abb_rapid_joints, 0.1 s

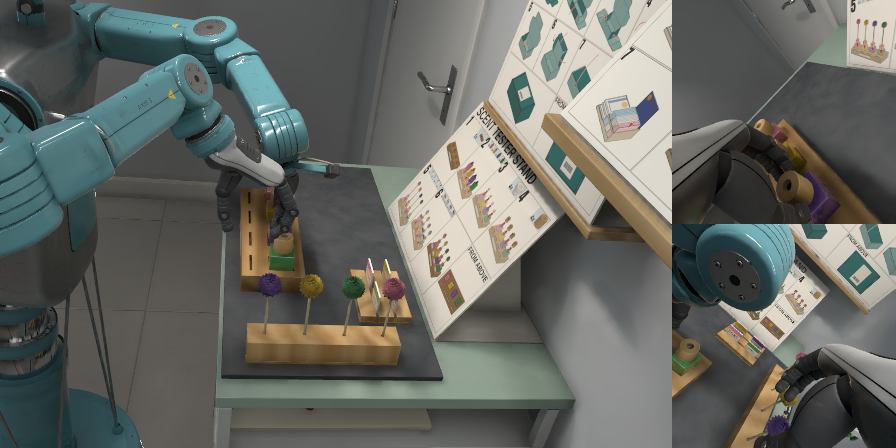R joints 143 70 -113 138 78 -78 71, 421 -259 213, 1 0 -100, 100 -3 1, 50, tips 15 14 125, 23 79 125, 7 79 126. L joints 106 -19 -104 56 90 -115 156, 483 -37 103, 0 0 -100, -8 -100 0, 34, tips 15 -22 124, 23 -71 125, 7 -71 125. Torso joints 270. Base. Camera 376 -1062 715, 17 84 -52, 98 -12 13
T_ROB_R: MoveAbsJ [142.7,69.6,-113.2,138.5,77.9,-78.0,71.1], vmax, fine, tool0;
T_ROB_R: g_MoveTo 50.1;
T_ROB_R: Set_thumb [14.9,14.0,124.5];
T_ROB_R: Set_index [23.4,79.3,125.3];
T_ROB_R: Set_middle [6.9,78.9,125.6];
T_ROB_L: MoveAbsJ [106.1,-19.1,-103.6,55.7,90.2,-115.2,156.1], vmax, fine, tool0;
T_ROB_L: g_MoveTo 34.2;
T_ROB_L: Set_thumb [15.2,-22.0,124.1];
T_ROB_L: Set_index [23.4,-71.2,125.1];
T_ROB_L: Set_middle [6.7,-71.1,125.4];
Set_torso [269.7];
Set_base [0.0,0.0,0.0];

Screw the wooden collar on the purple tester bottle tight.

T_ROB_R: MoveAbsJ [142.6,69.6,-113.2,138.5,77.9,-77.9,71.1], vmax, fine, tool0;
T_ROB_R: Set_thumb [14.7,13.4,124.8];
T_ROB_R: Set_index [23.4,79.5,125.3];
T_ROB_R: Set_middle [6.9,78.8,125.6];
T_ROB_L: MoveAbsJ [106.2,-20.3,-104.5,52.3,92.5,-115.7,158.2], vmax, fine, tool0;
T_ROB_L: g_MoveTo 34.1;
T_ROB_L: Set_thumb [15.1,-22.0,124.2];
T_ROB_L: Set_index [23.4,-71.3,125.0];
